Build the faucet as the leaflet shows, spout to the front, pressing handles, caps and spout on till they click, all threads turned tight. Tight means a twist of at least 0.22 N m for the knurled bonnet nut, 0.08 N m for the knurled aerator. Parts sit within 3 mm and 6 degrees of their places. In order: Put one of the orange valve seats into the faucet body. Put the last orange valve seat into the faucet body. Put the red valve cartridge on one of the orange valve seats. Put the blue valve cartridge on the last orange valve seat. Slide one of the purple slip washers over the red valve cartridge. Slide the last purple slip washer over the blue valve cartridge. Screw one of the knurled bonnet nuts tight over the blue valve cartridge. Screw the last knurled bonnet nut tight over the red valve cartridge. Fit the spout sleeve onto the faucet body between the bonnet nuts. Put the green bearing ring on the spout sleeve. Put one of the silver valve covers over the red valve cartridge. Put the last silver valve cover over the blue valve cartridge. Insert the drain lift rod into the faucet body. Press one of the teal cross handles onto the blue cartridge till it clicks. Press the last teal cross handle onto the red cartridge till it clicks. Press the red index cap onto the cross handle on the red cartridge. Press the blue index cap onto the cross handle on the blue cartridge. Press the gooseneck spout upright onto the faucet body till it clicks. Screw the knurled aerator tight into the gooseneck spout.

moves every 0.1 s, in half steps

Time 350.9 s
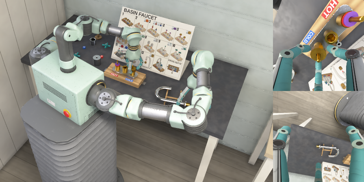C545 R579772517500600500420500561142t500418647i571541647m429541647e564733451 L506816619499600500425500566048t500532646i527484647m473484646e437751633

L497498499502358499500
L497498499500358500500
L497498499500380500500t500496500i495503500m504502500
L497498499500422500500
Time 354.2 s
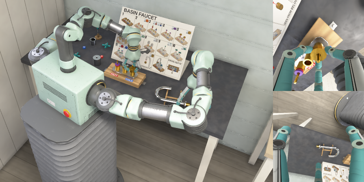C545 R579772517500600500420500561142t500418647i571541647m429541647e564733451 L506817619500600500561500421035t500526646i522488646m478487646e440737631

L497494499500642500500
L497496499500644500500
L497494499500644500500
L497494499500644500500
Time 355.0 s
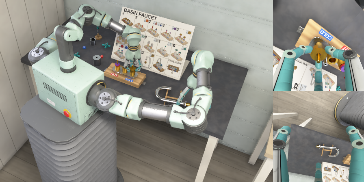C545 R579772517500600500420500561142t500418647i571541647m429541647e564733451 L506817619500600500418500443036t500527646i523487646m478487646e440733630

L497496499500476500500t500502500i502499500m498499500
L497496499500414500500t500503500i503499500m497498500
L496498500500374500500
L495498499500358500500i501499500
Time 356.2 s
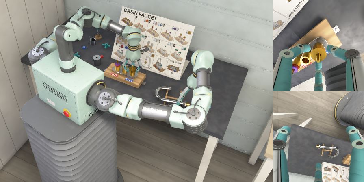C545 R579772517500600500420500561142t500418647i571541647m429541647e564733451 L506816619500600500588501453047t500532646i528484647m473485646e439738631

L497498499500354500500
L497498499500354500500
L497496499500354500500
L497498499500354500500
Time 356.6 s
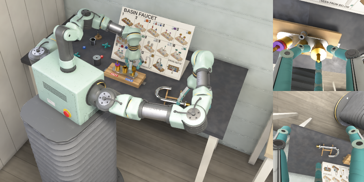C545 R579772517500600500420500561142t500418647i571541647m429541647e564733451 L506816619499600500593501537047t500532646i528484647m473485646e439741632

L496498498500354500500
L497498499502354499500
L497498499502354499500e501532502
L497498499500360500500t500497500i496502500m503502500
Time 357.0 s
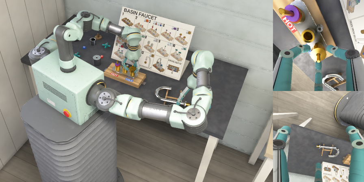C545 R579772517500600500420500561142t500418647i571541647m429541647e564733451 L507816619500600500533500594047t500532646i528484647m473485646e438745632

L497496499500398500500t500496500m504502500
L496498500500440500500t500496500i496502500
Lt500496500i496502500m504502500
Lt500499500i497501499m502501500
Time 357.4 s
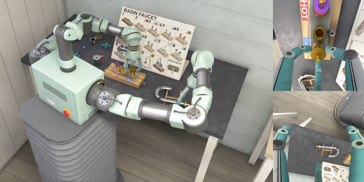C545 R579772517500600500420500561142t500418647i571541647m429541647e564733451 L506816619500600500487500599040t500527646i525486647m476486646e438748633

Lt500493497i489506495m510506496
Lt500487495i481510491m517511492
Lt500484493i478512489m521513489
hold
L497498499500520500500t500486494
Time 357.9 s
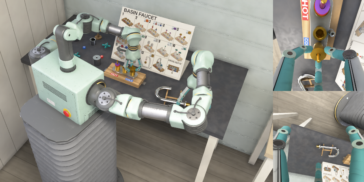C545 R579772517500600500420500561142t500418647i571541647m429541647e564733451 L506816619500600500487500599035t500525645i523489646m477487646e437748633

L497498499500558500500i479509490
L497498499500594500500
L497498499500614500500
L497498499500620500500i481511490m522510490
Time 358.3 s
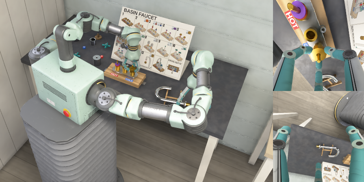C545 R579772517500600500420500561142t500418647i571541647m429541647e564733451 L506816619500600500538500592035t500525645i521487646m477488646e438745633

L497498499500622500500
L497498499500622500500
L497498499500622500500
L497498499500622500500
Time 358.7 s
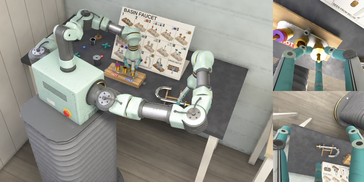C545 R579772517500600500420500561142t500418647i571541647m429541647e564733451 L506816619500600500590500544035t500525645i522487646m477488646e438742632

L497498499500622500500
L497498499500622500500
L496498498500622500500
L496498498502622499500i481512490m522509490
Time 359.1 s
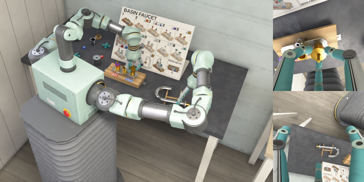C545 R579772517500600500420500561142t500418647i571541647m429541647e564733451 L507816619500600499597500474035t500525645i522487646m477488646e439739632

L496498498502622499500
L497498499502622499500t500489496i484510492m519507492
L495496499500622500500t500487495i482511491m521508490
L495496499500622500500i482513490m523507489
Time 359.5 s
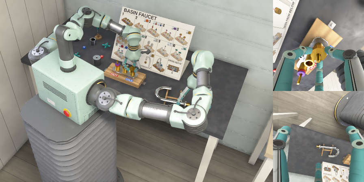C545 R579772517500600500420500561142t500418647i571541647m429541647e564733451 L507816619500600500556500417035t500525646i520485646m476490646e440737631

L495496499500622500500t500486494i484515490
L495496499500608500500m524504489
L497496499502584499500i486519490m523501491
L500498500502562499500i487523490m523498492
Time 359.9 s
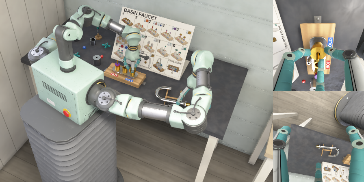C545 R578772517500600500420500561142t500418647i571541647m429541647e564733451 L506816619500600500501500400033t500524645i517480645m478496644e440735630

L501498502500548500500i489526490m523495492
L497498499500492500500i491528490m524492492
Li491530489m524491492
L499498498
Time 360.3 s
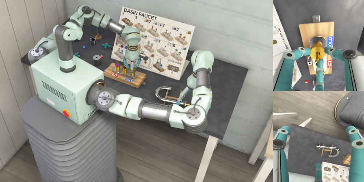C545 R579772517500600500420500561142t500418647i571541647m429541647e564733451 L505816619499600500501500400033t500525645i520482646m479493644e440734630

hold
hold
L497498499500500500500
hold
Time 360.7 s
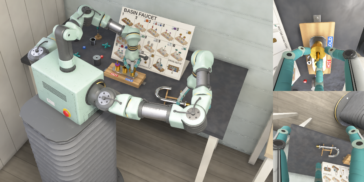C545 R579772517500600500420500560142t500418647i571541647m429541647e564733451 L505816619499600500503500400033t500525645i521483646m480492644e440734630

hold
hold
Lt499489496i488522491m517497494
L501498497t500496499i495507498m506500499
L503498498500504500500t500501500i501500500m499500500
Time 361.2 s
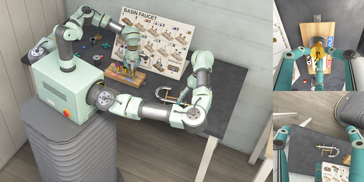C545 R579772517500600500420500561142t500418647i571541647m429541647e564733451 L505816619499600500503500400034t500526646i520481646m479492645e440734631

Lt500502500i502500500m499498500
Lt500503500i504500500m499497500
Lt500503500m500497500
Lt500501500
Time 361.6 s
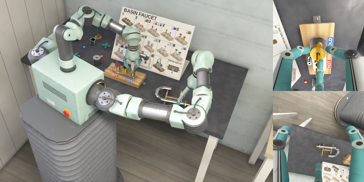C545 R579772517500600500420500561142t500418647i571541647m429541647e564733451 L506816619499600500501500400042t500529646i524481646m475491645e440734630

Lm501498499
Lm502498499
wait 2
L497458499t500505500i505499500m496495500
L491424501499498498500t500506501i506500501m494492501
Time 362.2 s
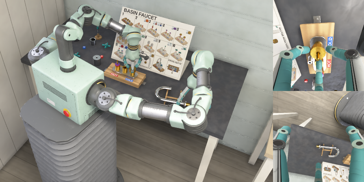C545 R579772517500600500420500561142t500418647i571541647m429541647e564733451 L506813619499600500501500400046t500531646i526481646m474487645e440734630

L458408508499492498500t500506501m493493502
L416426519500484500500i503501500m496497501
L375458532500478500500i502501500
L353488538500474500500t500501500m499500500
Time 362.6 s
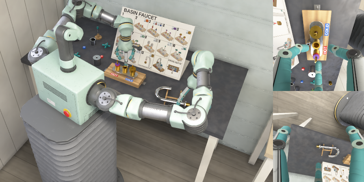C545 R579772517500600500420500561142t500418647i571541647m429541647e564733451 L492802623500600500510500401055t500535647i530482647m469482646e428724634

L343508542498470501500
L341514541498470501500
L341516541500470500500
L341516541500470500500
